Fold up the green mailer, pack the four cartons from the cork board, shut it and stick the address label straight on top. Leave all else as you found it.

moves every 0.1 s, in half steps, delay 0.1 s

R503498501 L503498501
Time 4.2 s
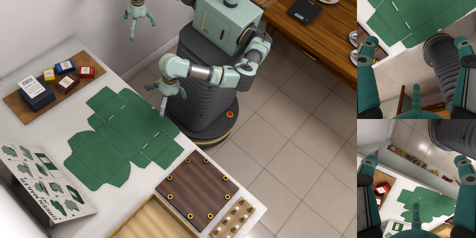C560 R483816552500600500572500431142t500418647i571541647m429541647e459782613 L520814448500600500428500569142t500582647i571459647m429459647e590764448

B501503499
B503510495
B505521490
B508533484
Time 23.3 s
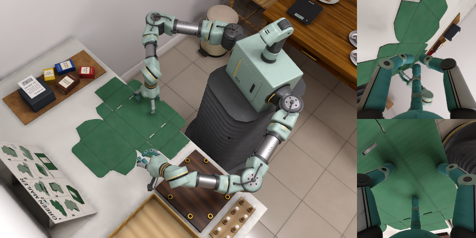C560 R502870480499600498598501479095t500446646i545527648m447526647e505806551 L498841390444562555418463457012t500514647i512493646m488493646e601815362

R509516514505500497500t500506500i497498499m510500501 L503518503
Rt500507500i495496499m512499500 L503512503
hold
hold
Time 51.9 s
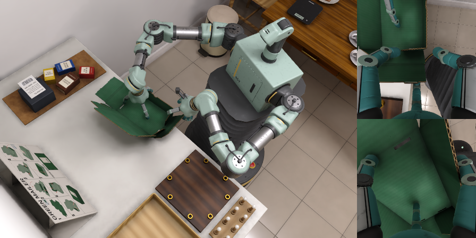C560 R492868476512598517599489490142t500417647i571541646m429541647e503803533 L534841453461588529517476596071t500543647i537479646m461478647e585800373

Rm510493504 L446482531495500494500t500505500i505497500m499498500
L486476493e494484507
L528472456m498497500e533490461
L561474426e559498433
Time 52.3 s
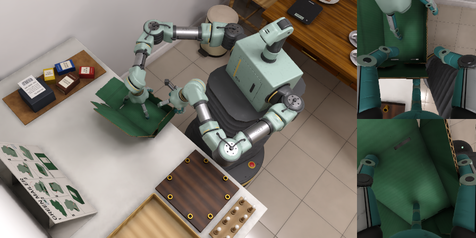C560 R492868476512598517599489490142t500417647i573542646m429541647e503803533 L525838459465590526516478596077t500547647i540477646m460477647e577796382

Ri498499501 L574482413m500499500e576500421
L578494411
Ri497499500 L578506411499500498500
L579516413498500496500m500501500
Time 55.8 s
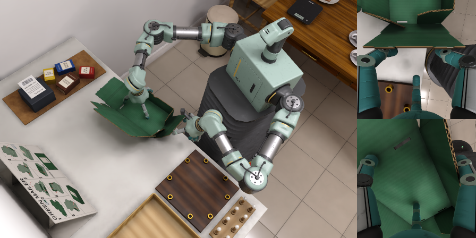C560 R492868476513598517599489490142t500417646i570541647m429541647e503803533 L542851433463589527515477596080t500548647i541476646m459476647e604808359

L432460549503500507500
Ri501500500 L433472551503500507500
L435484550503500505500
Rt500503501 L438496546504500505500
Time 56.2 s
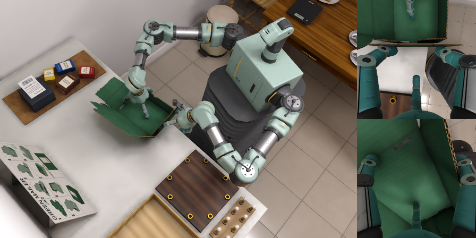C560 R492868476512598517599489490142t500418647i571541647m429541647e503803533 L531845440461587529516476596080t500547647i542476647m459476647e594804365

L443506544
L448514539504500505500
L454524534i500500499
L460532532503500505500t500501500
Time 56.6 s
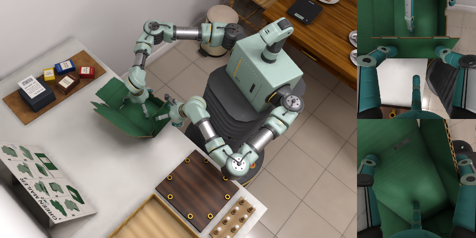C560 R492868476512598517599489490142t500418647i571541646m429541647e503803533 L522845447459586530516474595079t500547647i540475647m459476647e587805372

L466540527503500505500i502501500
R504522509t500502500i499499500 L472544521503500505500i503501500
R500490513 L481536515
R493450519
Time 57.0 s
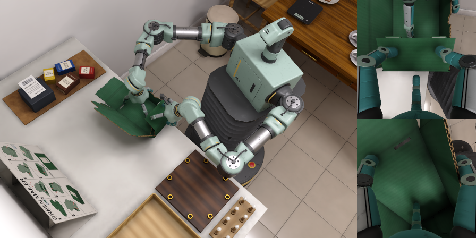C560 R492868476513598517599489490142t500417646i571541647m429541647e503803533 L517851450456584531517473595079t500548647i540476646m459476647e584810375

R482410524507500501500 Li503501501
R476376524501500506500t500500501i501501500m503499501 L501510502t500498500i502499501
R481366522490500511500t500499500m494504498
R491366519477500517500m492505497 Lt500497500i501497501
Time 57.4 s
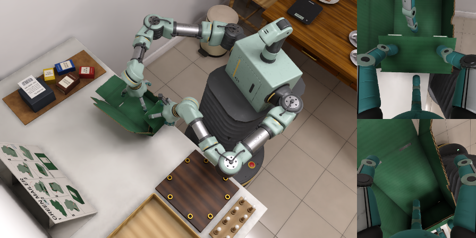C560 R489856480512597520599490490141t500419647i571541646m437536650e503795535 L515852451456583533517472594081t500550647i543478646m459476647e583812376

R497368512468500521500 Lt500497500i500497501
R501372506463502524500 Lt500497500
R498380490463502524500m498501499
R492390473466502522500 Li498497500
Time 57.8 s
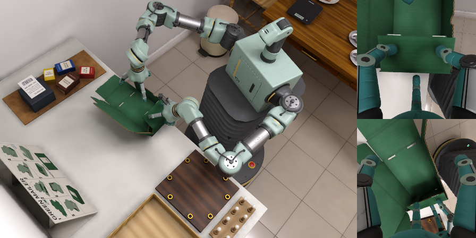C560 R488836481501600503600500490142t500418647i572541646m430540647e505785545 L516852452455583533518473595081t500548647i544477647m459476647e583812376

R482404447470502521500
R470418421473500519500 Lt500498500
R462428403477500517500 Li497497500
R459436391478500515500
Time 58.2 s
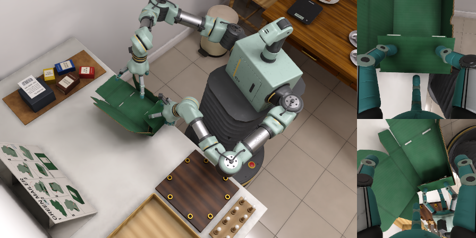C560 R484821473490599487599509489142t500418647i571541646m429541647e506780547 L516852452456583533518473594081t500548647i543477647m459476647e583812376

R456438386478500515500
R455440384479500516500 Li497497500
R454450385479500516500 Li496497500
R452464386479500516500
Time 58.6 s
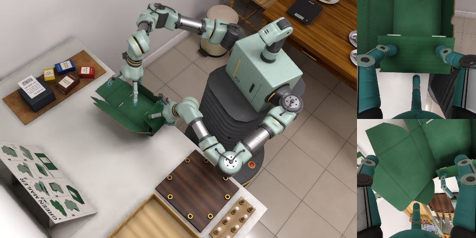C560 R477812455483596476598515488142t500418647i571541646m429541647e505778535 L515852452456583533518473595081t500548647i543476646m459476647e583812376

R450490387481500515500
R448516387483500515500 Lt500498500
R446542388483500515500 Li496498501
R445558391482500513500
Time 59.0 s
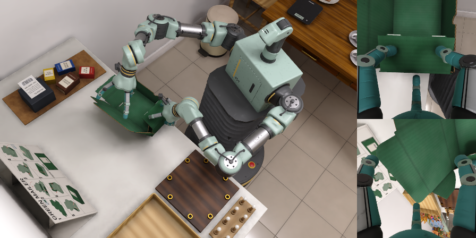C560 R468810437476591467597521486142t500418647i571541646m429541647e506780520 L516853452456583532518473595081t500548647i542475646m459476647e583812377

R461576419 Lt500498500
R481586458 Li496499500
R505562502499500503500
R524520533504500498500 Li495499500
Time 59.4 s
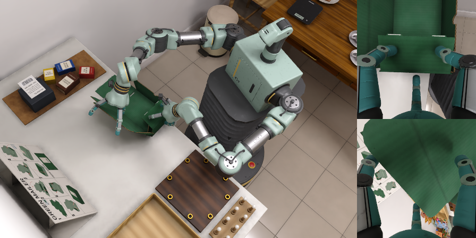C560 R462822424472588461596524484142t500418647i571541647m429541647e506789509 L516853451455583532518473595080t500547647i542475647m459476647e583812377

R535482548509500496500 Lt500499500
R542464553512500492500
R543460555514500491500m502501500
R543458555515500489500 Lt500501500i497499499
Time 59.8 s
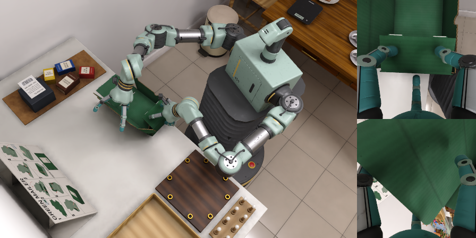C560 R467821431474590465596522485142t500418647i571541647m428540646e505789515 L516853452456584532518473595079t500547647i541476647m459476647e583812377

R544458557515500489500m502501500
R544460557515500489500m500501500
R545462559515500489500m499500500 Lt500501500i498498500
R546466558515500489500 Lt500501500
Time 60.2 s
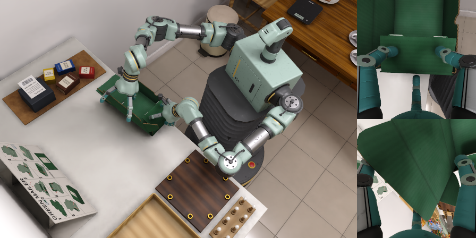C560 R474815440479594472597518486142t500418647i571541647m429542646e505783520 L516853452456584532518473595079t500547647i540476646m459476647e583812377

R546468558515500489500 Li499498500
R546472558515500489500m501500500
R545476561515500489500
R545478561515500489500 Li499499501
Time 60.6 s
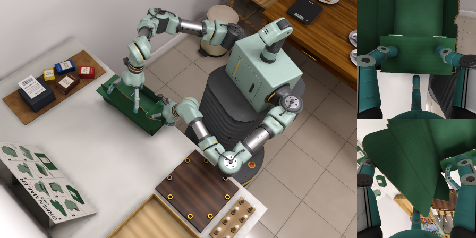C560 R480810449484596479598513487142t500418647i571541647m429541646e506777526 L516853452456584532518473595079t500548647i540476646m459476647e583812377

R547480560515500489500 Li500499501
R547482560515500489500
R536486545512500492500
hold
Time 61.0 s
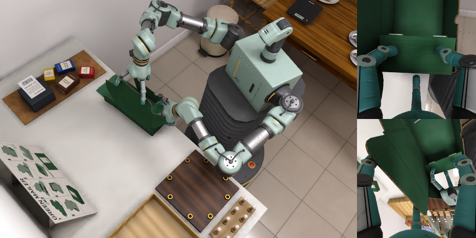C560 R487808459490599486599508488142t500418647i571541647m429541646e507771532 L516853452456584532518473595080t500548647i541476647m459476647e583812377

R512496512
hold
Rm500500501
Li500498500
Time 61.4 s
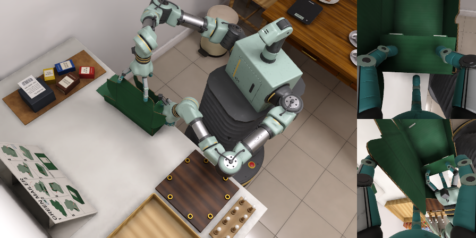C560 R489807461491599489599507488142t500418647i571541647m428541646e508769534 L516853451456584532517473595080t500548647i541476647m459476647e583812377

Rm501500501
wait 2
R503498497m502500501
hold
Rm503500500
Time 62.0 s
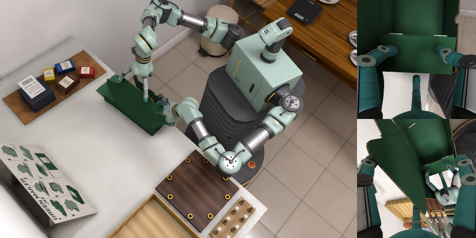C560 R489807461491599489599507488142t500418647i571541647m428541647e508769534 L516853451456584532517473595080t500548647i542476647m459476647e583812377

hold
Rm502500500
hold
Rm500501500
L501502502499502498500
L496508506497506495500
